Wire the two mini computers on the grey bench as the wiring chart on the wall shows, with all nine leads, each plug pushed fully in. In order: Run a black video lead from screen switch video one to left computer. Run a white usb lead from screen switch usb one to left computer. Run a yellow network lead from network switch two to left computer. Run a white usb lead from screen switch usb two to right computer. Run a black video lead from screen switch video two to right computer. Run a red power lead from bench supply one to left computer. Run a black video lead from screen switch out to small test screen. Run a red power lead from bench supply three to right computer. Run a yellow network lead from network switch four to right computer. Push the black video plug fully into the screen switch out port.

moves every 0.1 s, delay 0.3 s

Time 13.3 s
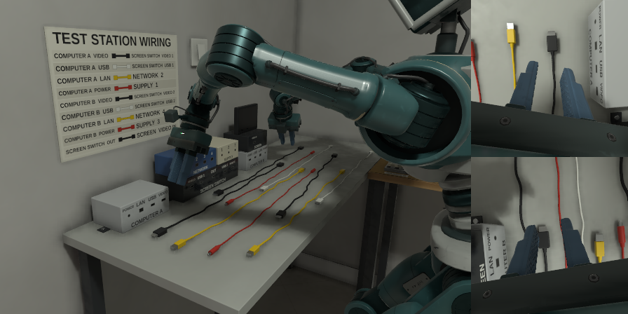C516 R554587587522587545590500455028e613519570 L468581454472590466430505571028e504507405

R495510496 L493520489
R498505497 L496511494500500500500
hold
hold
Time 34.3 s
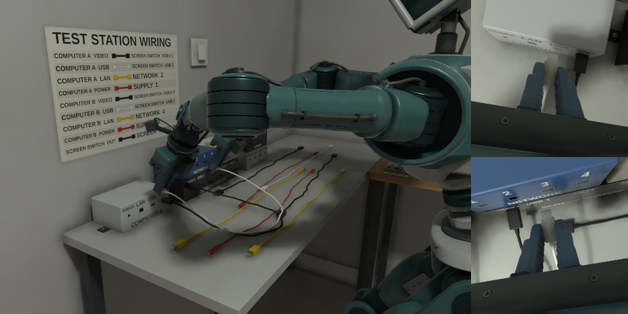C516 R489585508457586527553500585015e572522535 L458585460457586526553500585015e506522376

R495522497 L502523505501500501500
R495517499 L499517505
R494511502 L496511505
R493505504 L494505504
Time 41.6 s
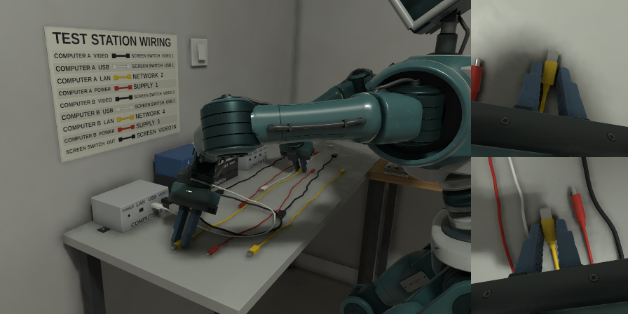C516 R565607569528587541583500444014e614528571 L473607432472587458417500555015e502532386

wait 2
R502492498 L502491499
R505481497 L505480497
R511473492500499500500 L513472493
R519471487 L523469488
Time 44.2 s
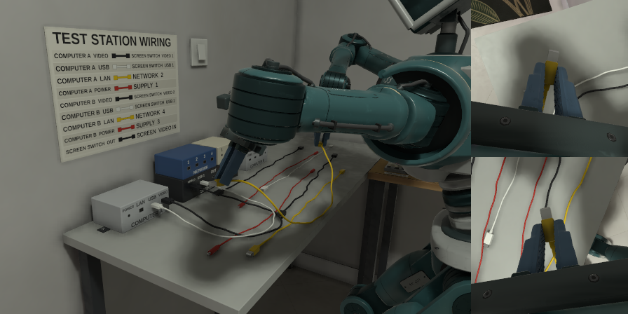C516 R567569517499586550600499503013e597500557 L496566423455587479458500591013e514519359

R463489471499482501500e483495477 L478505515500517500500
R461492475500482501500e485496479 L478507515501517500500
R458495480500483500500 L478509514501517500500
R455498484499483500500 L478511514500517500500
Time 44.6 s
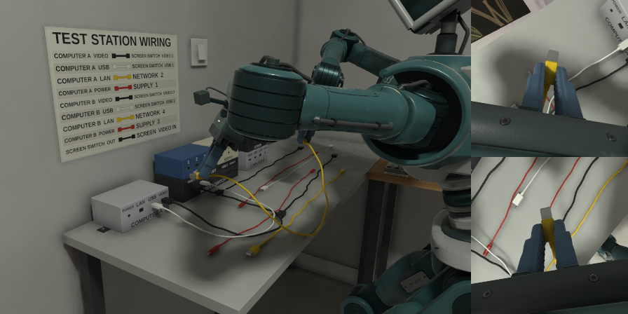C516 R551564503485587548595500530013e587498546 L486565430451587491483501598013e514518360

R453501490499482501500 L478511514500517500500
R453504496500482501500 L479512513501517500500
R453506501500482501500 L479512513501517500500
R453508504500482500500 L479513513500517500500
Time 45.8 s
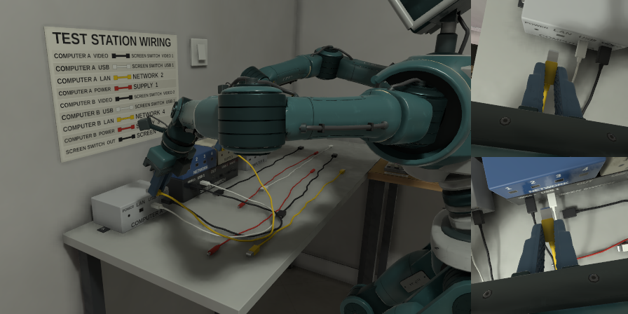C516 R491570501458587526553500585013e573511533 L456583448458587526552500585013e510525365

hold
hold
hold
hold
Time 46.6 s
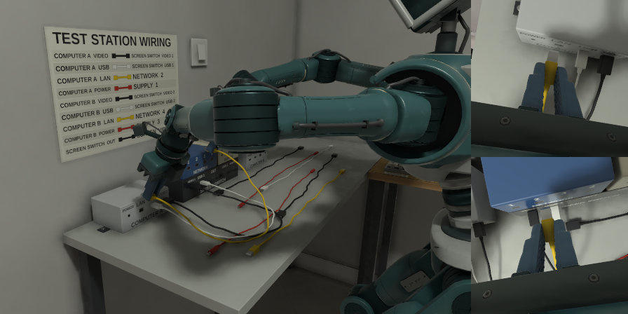C516 R487571503457586527553500585013e571513532 L454585450457586527553500585013e508525368

R495517499 L498517505
R494510502 L495511504
R493505503 L494505505501501500500
R493502504 L493502505
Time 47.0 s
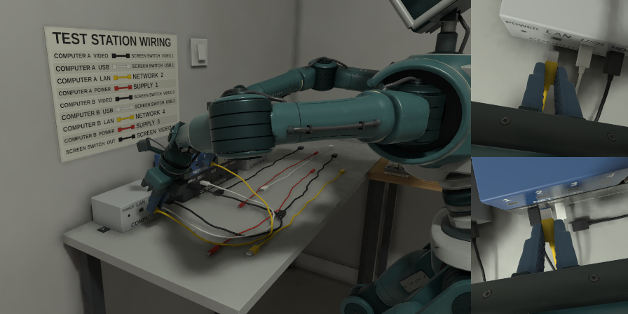C516 R485581502458587526553501585013e569519529 L454596453457587527553500585013e507528371

R492501505 L491500505
R490500506 L490500506
R491499506 L491499506
R490500507 L490499506
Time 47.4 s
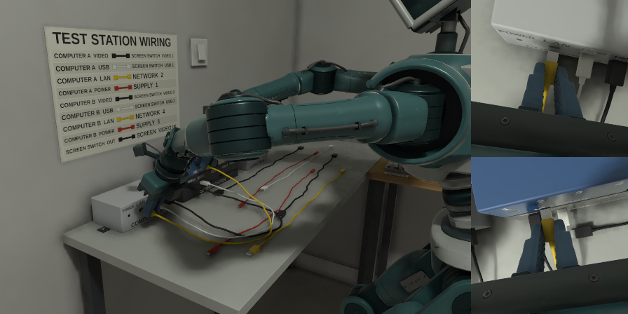C516 R481583503458587526553501585013e568522527 L451598455458586528554499584013e506530374

R490499507 L490499506500500501500
R488499508 L488499507
L490499506
hold
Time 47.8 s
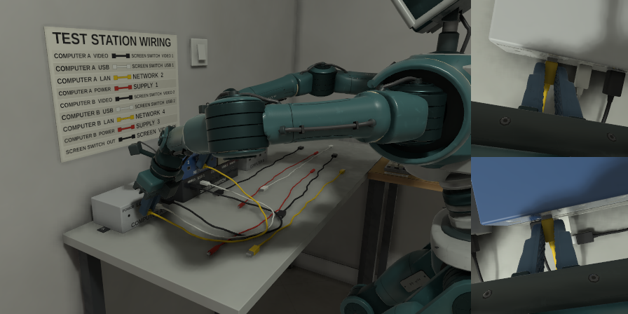C516 R479583504459587525553500585013e567523525 L449598457459587527554499584013e505530377

R497500502 L497500502
R501501500 L501500500
R502501500 L502500499
hold
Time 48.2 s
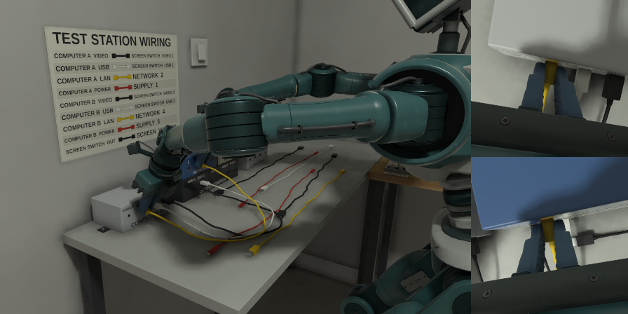C516 R478583505459588525553500585013e567524524 L448598457459587526554500584013e504530379

R501500500
hold
R501500500500500500510 L501500500500500500510
hold
hold
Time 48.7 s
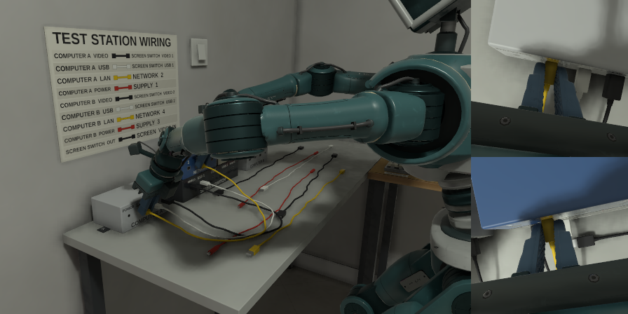C516 R478583505457587526553501585013e567523526 L448598457457586527554500584013e505530377

R500500500
R501498500 L501498499
R507489498 L504491497e501493495
R514480499 L508483495
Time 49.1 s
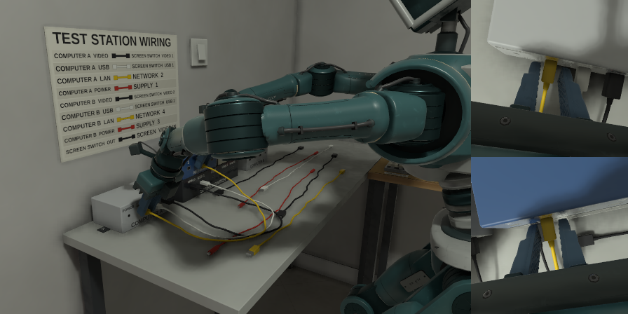C516 R479583505457587526553501585023e567523526 L449598457457586527553500584023e505530377

R525476509 L514474495500499500500
R534478522 L517469497500497499500
R537487533500504499500 L517471500500492500500
R536496540500508499500 L516476504500488500500
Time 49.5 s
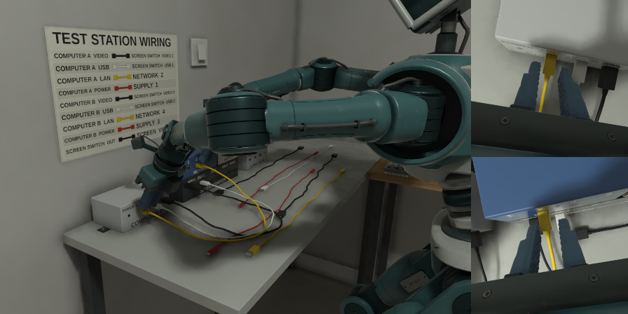C516 R482579504457586526553501585023e569519529 L450594456457586527554500584023e505528375

R536500543500511499500 L517481508499486500500
R536501543500514499500 L519485512499485500500
R536501543500515500500 L520488515500485500500
R536501543500515500500 L520492517500486500500e494490523
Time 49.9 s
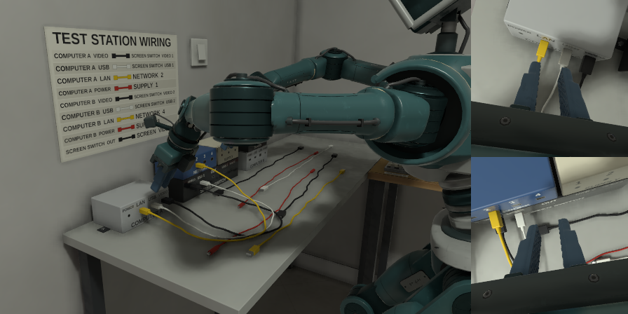C516 R497573517458586528558501582023e580512545 L458582455454586523544499590023e507524372

R536501544500515499500e530496522 L521495518500486500500
R535501543500515499500e531495520 L521497518500486500500
R536501543500515499500 L521498518500486500500
R536501543500515499500 L521500518500485499500
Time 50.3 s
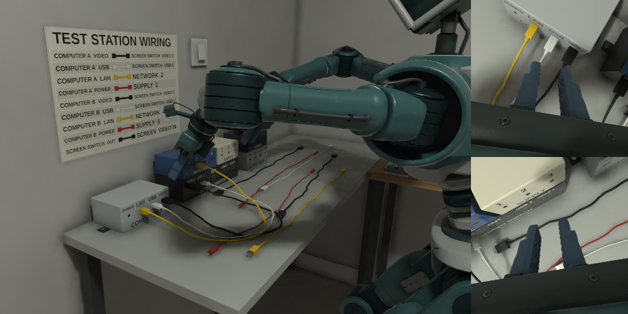C516 R513573536465586536574501567023e593510558 L467576462450586512523500597023e504520381

R535500542501514500500 L520500519500485499500
R535500542501514500500 L520500519500486500500
R535501542500515499500 L521499519500486500500
R535501543500515499500 L521499519500486500500
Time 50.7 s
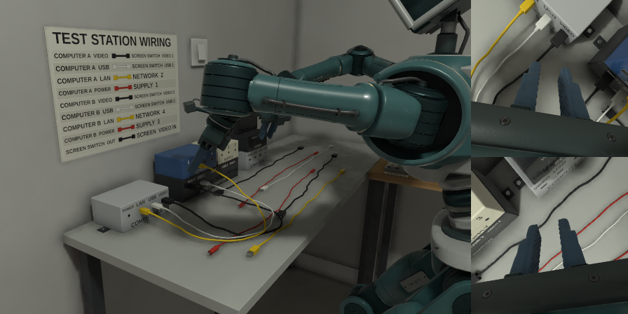C516 R529573555475587543587501549023e608510566 L476575470450586501500499600023e502518395

R535500542500515500500 L521499519500486500500
R535500542500515500500e531502506 L521499519500486500500
R535501542500514499500 L521499519500486500500
R535500542501514499500 L520500519500486500500e510496534
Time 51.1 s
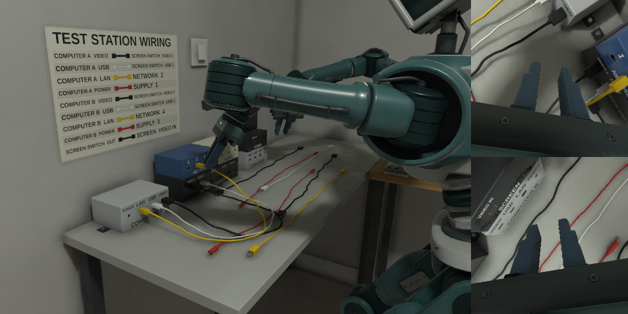C516 R545573574485587547596501528023e623512572 L486575478451587490479499598023e502518410

R535500542501515500500 L520500519500486501500e513491535
R535500542500515500500 L521499518500486501500e515489534
R535500542500514499500 L520500518500486500500e516491532
R535500542501514500500 L520502519500486500500e517494530
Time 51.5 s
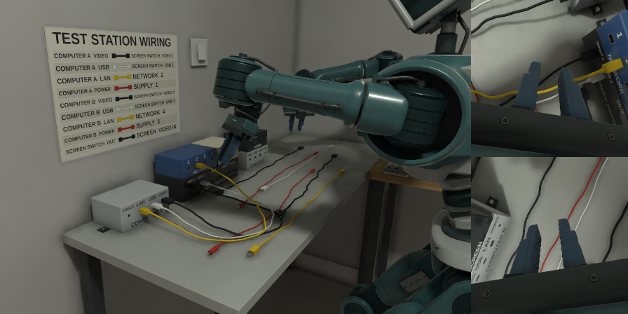C516 R563574595498587550600500503023e637514574 L496575488455587478455500589023e506517425

R534500542501514500500 L520506519500486500500e518497529
R534501541500514500500 L518509518501486500500e517503528
R533507540500514500500 L516514516501486500500
R531515538501514499500 L514519514500486500500
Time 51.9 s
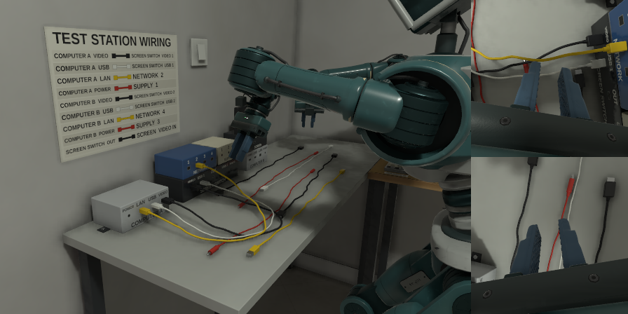C516 R579574614509587549598501481023e647516574 L506576496461586468436500577023e513513439

R526527533501512499500 L511523513500487500500
R519536526500509500500 L508525510500488500500
R512534516500505500500 L505523507500493500500
R505525508 L503518505
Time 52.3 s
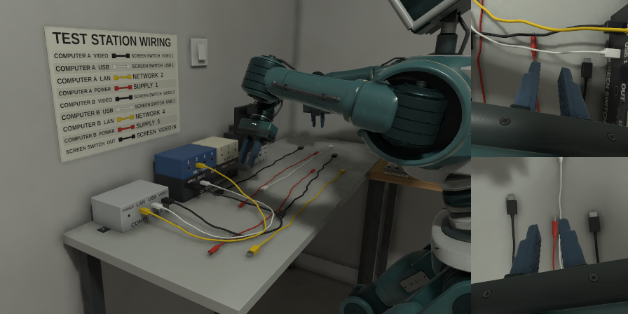C516 R593578631520587546592500461023e650519574 L513583503469586460421500561023e520518451

R502513503 L502510503
R500504500
hold
hold
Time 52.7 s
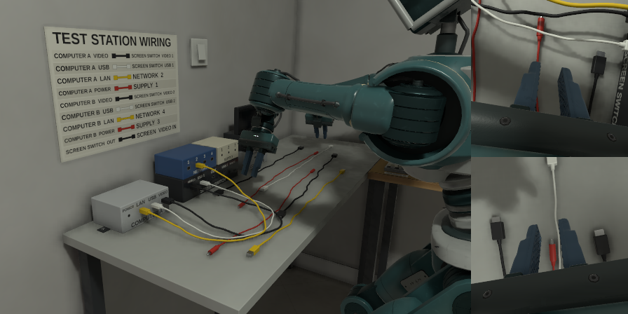C516 R598592638523587544589500455023e647524575 L515592506473586457416500554023e524525456

hold
B499496500
B498488500
B498480500
B498475500
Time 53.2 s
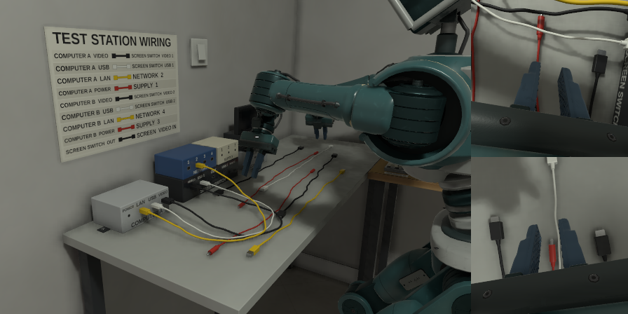C516 R598592638523587545589500455023e647524575 L515592506473586458416500554023e524526457

B498471500
B498470499
B497470499
B497473500
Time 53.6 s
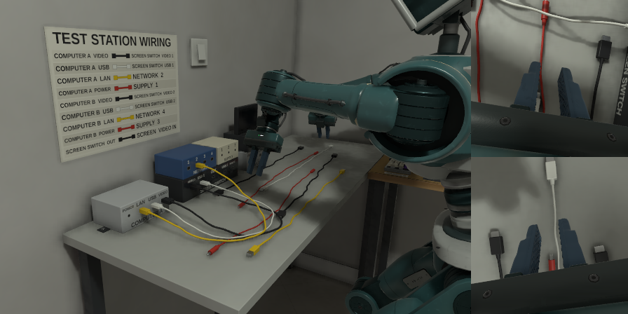C516 R603592644523587545589500455023e652524581 L520592512473586458416500554023e529526463

R500500500 B498479500
B499486500
B500494500
hold
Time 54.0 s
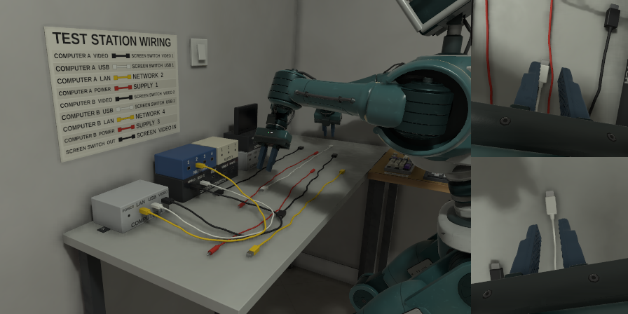C516 R610592653523587544589500455023e660524592 L527592522473586458416500555023e537526473

hold
hold
hold
R502507504500503500500 L499507496
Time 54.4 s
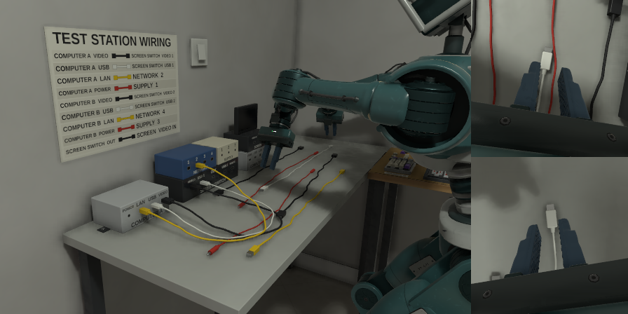C516 R613592658523587544589500455023e662524595 L530592526473586458416500555023e539526476

R504514508500505500500 L497514492500499500500
R505517509500506500500 L496518491
R504517508500506500500 L497517492500499500500
R503518505 L499517494
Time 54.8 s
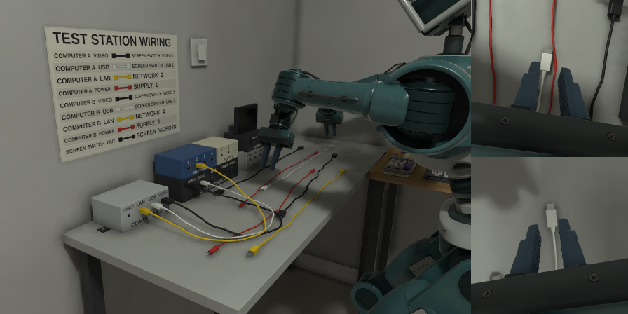C516 R614593658523587544588500453023e661524595 L530593525473586458416500555023e539526476

R502518503500501500500 L499518496
R501514501 L500515498
R500510500 L500510500
R500509500 L503504498
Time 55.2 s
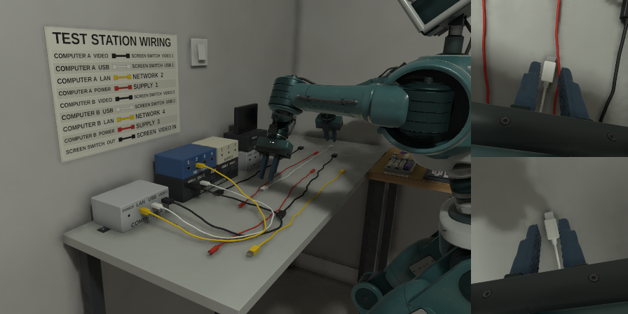C516 R615600661527587542585500447023e656527595 L529600522473586457415500553023e537530474

R500508500 L506501496
R500504500 L504502497
L502504500
L500504501
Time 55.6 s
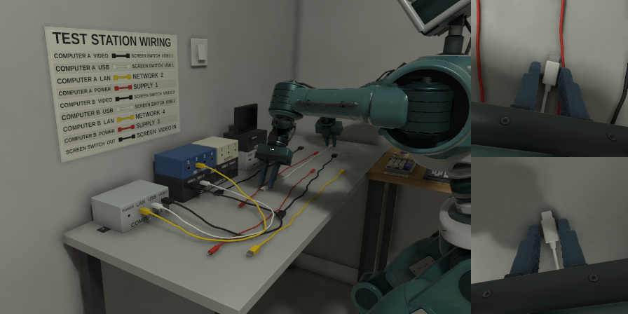C516 R616606662527587542584500446023e655530595 L529606521473586457415500553023e537532474

L499504501
hold
hold
R500502500500500500477 L500502500500500500477
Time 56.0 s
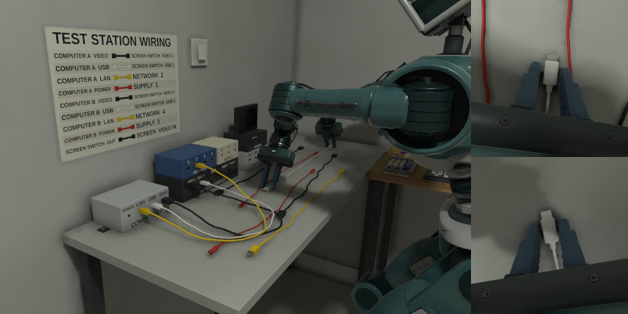C516 R616607662527587542584500446023e655530595 L530607520473586457415500553023e537533474

hold
hold
hold
hold
